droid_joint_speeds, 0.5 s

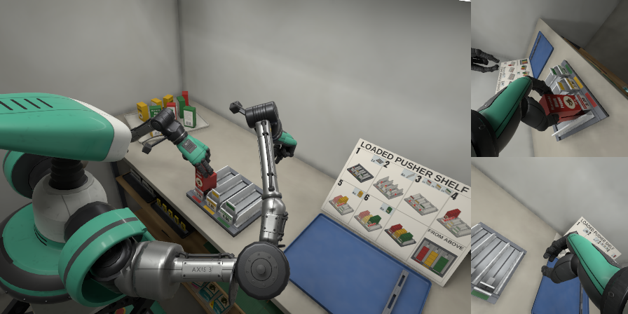R joints 117 58 -72 102 80 -93 43, 541 -237 281, -1 1 -100, 100 0 -1, 15, tips 16 32 124, 23 61 126, 7 62 125, -10 40 66, -21 39 60. L joints 71 29 -44 121 67 -85 -24, 458 -10 149, 43 1 -91, -1 100 0, 39, tips 15 -20 124, 23 -74 125, 6 -74 125, -10 -43 56, -22 -42 51. Torso joints 189. Base. Camera -18 -588 772, 60 53 -60, 70 -72 6

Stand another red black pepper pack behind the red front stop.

[0.00, 0.00, 0.00, 0.00, 0.00, 0.00, 0.00, 0.84, 0.000, 0.000, 0.000, 0.000, 0.000, 0.000, 0.000, 0.000, 0.000, 0.000, 0.000, 0.000, 0.000, 0.000, 0.000, -0.11, 0.04, -0.06, -0.01, -0.13, 0.14, -0.09, 0.75, 0.000, 0.000, 0.000, 0.000, 0.000, 0.000, 0.000, 0.000, 0.000, 0.000, 0.000, 0.000, 0.000, 0.000, 0.000, 0.000, 0.000, 0.000, 0.000]
